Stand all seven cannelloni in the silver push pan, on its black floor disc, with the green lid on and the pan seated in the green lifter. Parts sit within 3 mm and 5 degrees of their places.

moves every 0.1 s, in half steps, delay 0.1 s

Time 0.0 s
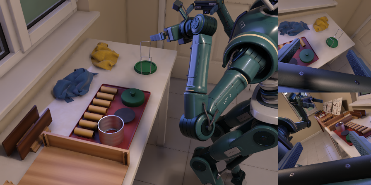C539 R571638567451507413415521549110e642695603 L526624486454550574584496554110e546656400

hold
B500501500
B500503501
B499507502
B498511503
B498515504
B497518505
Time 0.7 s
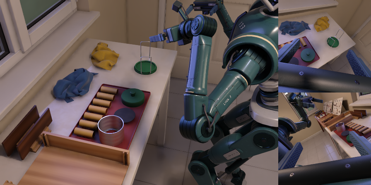C539 R570638564452507413415521548110e639695599 L525624482454550574584496555110e545656396

B497521505
B496524506
B496527507
B496529508
B496532508
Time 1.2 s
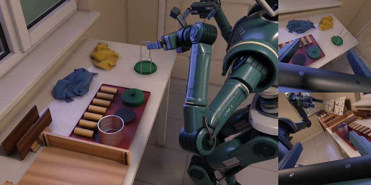C539 R565638552454507412414521547110e634695590 L522624470453550573582496556110e544656385

B495534509
B494536510
B494537510
B494538510
B494539510
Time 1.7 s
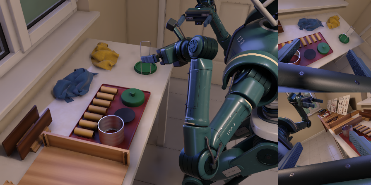C539 R556638530457507410412521544110e623695569 L516624447450550571580496559110e541656360

B494540511
B494540511
B494540511
B494540510
B494539510
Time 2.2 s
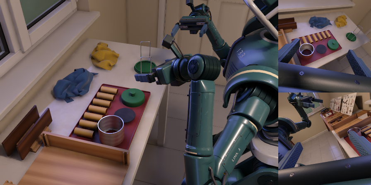C539 R549638509460507409411521540110e615695552 L512624424447550569578496562110e540656341

B494538510
B495537510
B495535509
B495533509
B495531508
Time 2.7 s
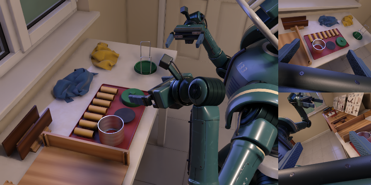C539 R541638485464507407409521537110e605695529 L507624399445550567576496565110e539656315

B496528508
B496525507
B497522506
B497520505
B498516504
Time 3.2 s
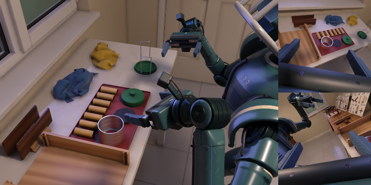C539 R537638471466507406409521535110e601695518 L506624384443550566574496567110e539656302

B498513503
B499509503
B499506502
hold
hold
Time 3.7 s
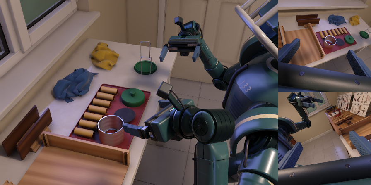C539 R536638464467507406408521534110e599695512 L505624376442550565573496568110e539656295

hold
hold
hold
R492508500508504510460
R479516504518510524460
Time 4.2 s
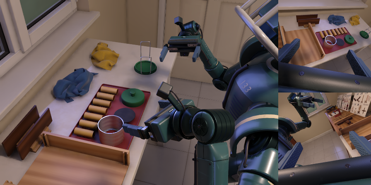C539 R535638464466508406408518535106e599695512 L505624376442550565573496568110e539656295

R462530504530516541460
R447542508544522554460
R439550508557522559460
R436552511566520558460
R436552513568518555468
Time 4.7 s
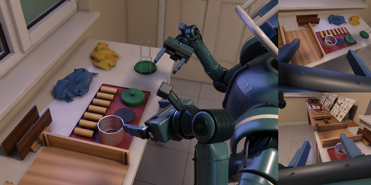C539 R521649466444523421420459545061e599696510 L505624376442550565573496568110e539656295

R438552514571516551500e500500500
R440552512575512544500e495496505
R440552514578508539500e492490511
R438552516581504533500
R438554516583502525500
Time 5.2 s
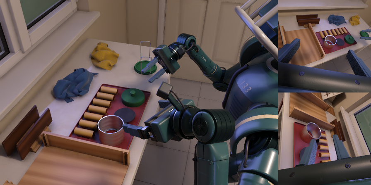C539 R507661469425539446448415511038e598695511 L505624376442550565573496568110e539656295

R438556516586498520500
R435560517589494512500e456472513
R435560517589490504500e443468509
R435560517588488498500e436464505
R435560517586484489500e429460500
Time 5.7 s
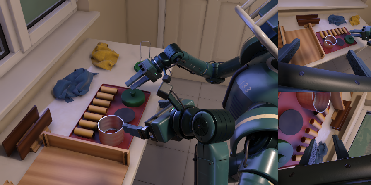C539 R488677473421559485462432437038e585686515 L505624376442550565573496568110e539656295

R437560518581480482500e424456492
R440560516575476475500e426454485
R444562513565476471500e431458478
R455568509550478474500e447466481
R472572507533484480500e469474494
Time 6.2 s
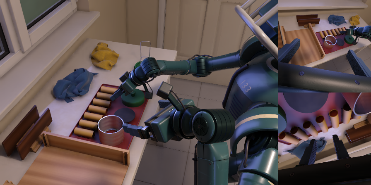C539 R472694476434574514471492405038e567676511 L505624376442550565573496568110e539657295

R487560505515492489500e488488500
R496542501505498497500
R500524500
hold
hold
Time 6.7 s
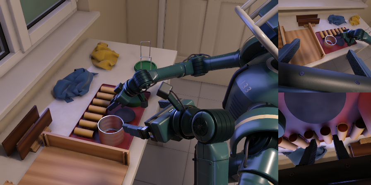C539 R470703477437576517474500403038e566675511 L505624376442550565573496568110e539656295

hold
R496508499
R490516498
R484528497
R480534498e491498492
R484534501e490490498
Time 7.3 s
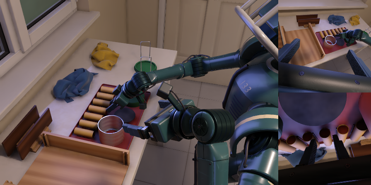C539 R468707477437576517474500403038e565675509 L505624376442550565573496568110e539656295

R485526503e492492498
R491520502
R494512501
R498506502
hold
